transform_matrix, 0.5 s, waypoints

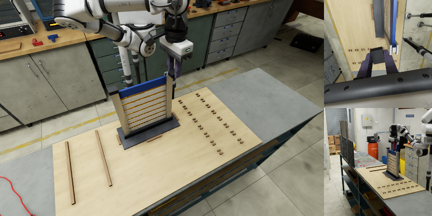R 543 159 348, 1 1 -100, -78 -63 -1, 27. Base. Camera 1018 149 695, -66 -5 -75, -6 100 -2
matrix: 0.626 -0.779 0.011 0.543 -0.780 -0.626 0.005 0.159 0.002 -0.011 -1.000 0.348; gripper: 0.027
base: 0.000 0.000 0.000

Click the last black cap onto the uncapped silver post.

matrix: 0.497 -0.867 0.001 0.506 -0.867 -0.497 0.003 0.139 -0.003 -0.002 -1.000 0.342; gripper: 0.000
